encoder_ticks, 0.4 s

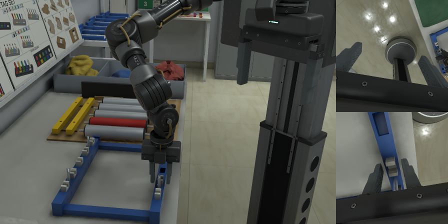R joints 65 15 -106 88 -67 -23 120, 437 -113 60, 0 0 -100, -67 74 0, 36. L joints 130 27 -129 90 -72 34 147, 564 288 491, 0 0 -100, 0 -100 0, 110. Torso joints 914. Base. Camera 1097 598 691, -64 -66 -39, -73 68 3
2791,2214,846,3048,1286,1785,3412,36,3522,2357,583,3075,1231,2440,3717,110,914,0,0,2048

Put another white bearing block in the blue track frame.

2837,2286,863,3181,1233,1791,3475,36,3522,2356,584,3076,1232,2439,3719,110,915,0,0,2048
